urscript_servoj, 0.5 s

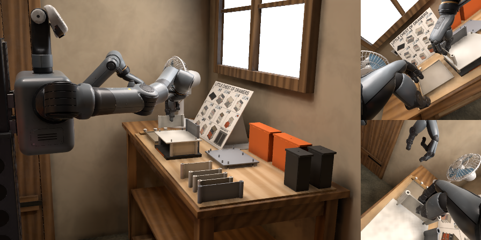R joints 87 0 -51 46 90 -66 -34, 595 253 895, 0 8 -100, 0 100 8, 0, tips 17 41 123, 24 55 124, 6 54 124, -13 42 57. L joints 7 56 23 130 59 -100 23, 479 398 959, 0 0 -100, -100 0 0, 50, tips 17 -13 124, 27 -80 125, 6 -80 124, -13 -40 67. Torso joints 514. Base. Camera 0 -1383 1262, 36 91 -21, 93 -36 1
servoj([1.5196, -0.0034, -0.8824, 0.8057, 1.5723, -1.1491, -0.6000]) # right
rq_move(255) # right
set_thumb([0.017, 0.041, 0.123]) # right
set_index([0.024, 0.055, 0.124]) # right
set_middle([0.006, 0.054, 0.124]) # right
set_ring([-0.013, 0.042, 0.057]) # right
servoj([0.1234, 0.9727, 0.4058, 2.2686, 1.0330, -1.7532, 0.4020]) # left
rq_move(122) # left
set_thumb([0.017, -0.013, 0.124]) # left
set_index([0.027, -0.080, 0.125]) # left
set_middle([0.006, -0.080, 0.124]) # left
set_ring([-0.013, -0.040, 0.067]) # left
set_torso([0.514])
set_base([0.000, 0.000, 0.0000])

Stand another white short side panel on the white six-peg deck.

servoj([1.4956, -0.0019, -0.9193, 0.8056, 1.5952, -1.1122, -0.6258]) # right
set_thumb([0.021, 0.065, 0.113]) # right
set_index([0.023, 0.042, 0.119]) # right
set_middle([0.006, 0.043, 0.118]) # right
servoj([0.1218, 0.9718, 0.4043, 2.2687, 1.0311, -1.7512, 0.4015]) # left
rq_move(123) # left
set_index([0.026, -0.080, 0.125]) # left
set_middle([0.006, -0.080, 0.125]) # left
set_torso([0.515])
